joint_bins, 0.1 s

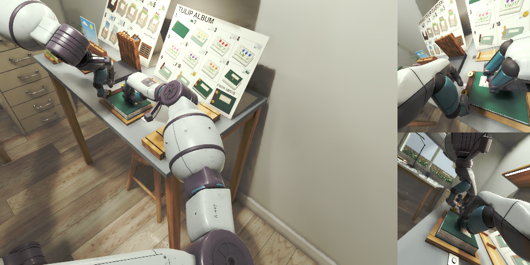R joints 97 23 -70 96 113 -41 -51, 653 241 44, -8 58 -81, -11 81 58, 0, tips 23 62 150, 35 69 156, 9 67 156. L joints 143 68 -116 135 55 -94 116, 602 331 47, 0 -1 -100, -67 -74 0, 15, tips 24 -34 133, 26 -83 135, 9 -55 92. Torso joints 297. Base. Camera 369 -446 578, 48 54 -69, 78 -62 6

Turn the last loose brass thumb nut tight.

128 128 128 128 128 128 128 0 128 128 128 128 128 128 128 128 128 128 128 128 128 128 128 128 32 128 128 128 128 128 128 128 128 128 128 128 128 128
